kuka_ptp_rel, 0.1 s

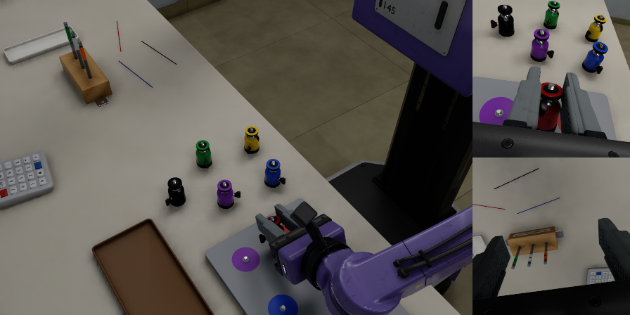R joints 130 39 72 66 60 141 152, 553 -294 289, 0 0 -100, 0 100 0, 94. L joints 102 44 55 63 26 -87 102, 604 196 77, -3 -92 -39, -100 3 0, 24. Torso joints 661. Camera 889 560 741, -35 -57 -75, -84 54 -2

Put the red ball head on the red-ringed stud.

R: PTP_REL {A1 0.01, A2 0.04, A3 0.01, A4 0.05, A5 0.00, A6 0.00, A7 0.02}
L: PTP_REL {A1 -0.50, A2 -0.05, A3 0.23, A4 -0.32, A5 0.89, A6 -0.59, A7 0.12}
L: GRIP(23.4)
